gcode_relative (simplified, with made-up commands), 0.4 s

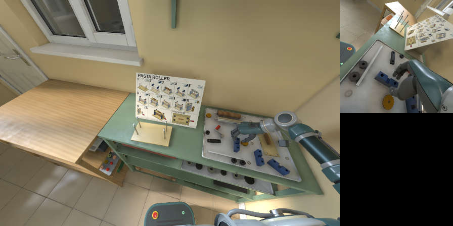R 412 -411 53, -2 0 -100, 44 90 -1, 30, tips 15 24 125, 24 69 125, 7 69 125, -10 40 66, -22 39 59. Base. Head -3 48. Camera 130 -11 621, 66 -4 -75, -6 -100 0

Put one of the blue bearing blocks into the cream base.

G91 G1 X0.0 Y0.1 Z-12.0 A0.0 B0.0 C0.0 S15.0
M100 (thumb) 0.1 2.7 -0.9
M100 (index) 0.0 -3.5 -0.1
M100 (middle) 0.0 -3.6 0.0
M100 (ring) -0.9 -0.4 0.2
